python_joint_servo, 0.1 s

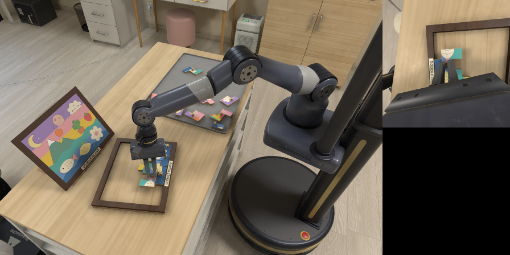R joints -52 71 32 22 74 96, 406 582 868, -24 27 -93, 75 66 0, 10. Torso joints 476. Base. Camera 3 943 1645, 38 -58 -72, -84 -55 0
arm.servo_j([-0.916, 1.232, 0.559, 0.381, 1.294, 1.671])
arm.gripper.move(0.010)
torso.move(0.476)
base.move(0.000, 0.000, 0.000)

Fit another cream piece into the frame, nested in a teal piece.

arm.servo_j([-0.917, 1.236, 0.568, 0.381, 1.278, 1.678])
arm.gripper.move(0.000)
